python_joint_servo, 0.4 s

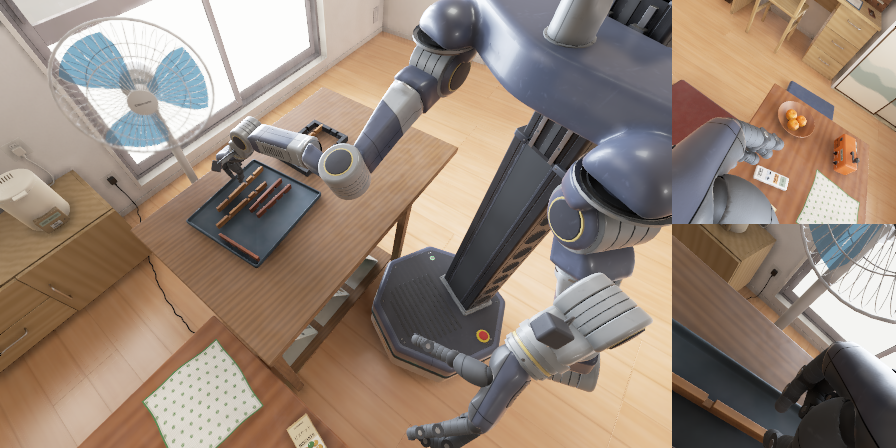R joints -18 69 92 70 -72 -44 2, 577 -444 63, 0 0 -100, 56 -83 0, 7, tips 14 31 124, 16 63 126, 6 44 74, -10 40 66, -21 39 60. L joints 78 31 -38 141 43 -103 91, 404 300 306, 67 -55 -50, -46 -84 31, 96, tips 15 12 123, 21 -106 124, 4 -106 125, -13 -107 122, -28 -104 102. Torso joints 539. Base. Camera 514 338 815, -17 -54 -82, -93 37 -5
right.servo_j([-0.306, 1.200, 1.602, 1.223, -1.250, -0.775, 0.038])
right.gripper.move(0.007)
right.move_thumb(0.014, 0.031, 0.124)
right.move_index(0.016, 0.063, 0.126)
right.move_middle(0.006, 0.044, 0.074)
right.move_ring(-0.010, 0.040, 0.066)
right.move_little(-0.021, 0.039, 0.060)
left.servo_j([1.354, 0.537, -0.669, 2.455, 0.756, -1.796, 1.585])
left.gripper.move(0.096)
left.move_thumb(0.015, 0.012, 0.123)
left.move_index(0.021, -0.106, 0.124)
left.move_middle(0.004, -0.106, 0.125)
left.move_ring(-0.013, -0.107, 0.122)
left.move_little(-0.028, -0.104, 0.102)
torso.move(0.539)
base.move(0.000, 0.000, 0.000)

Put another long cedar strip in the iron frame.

right.servo_j([-0.306, 1.188, 1.606, 1.221, -1.238, -0.765, 0.035])
right.gripper.move(0.008)
right.move_index(0.015, 0.063, 0.125)
right.move_ring(-0.010, 0.041, 0.065)
